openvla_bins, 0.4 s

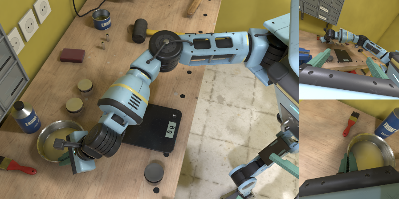R -259 185 888, -68 39 62, -26 -92 28, 4. L 232 170 627, -70 -53 48, 69 -69 24, 110. Camera 1741, -1 -59 -81

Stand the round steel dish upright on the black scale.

160 103 108 129 126 125 0 128 128 128 128 128 128 255
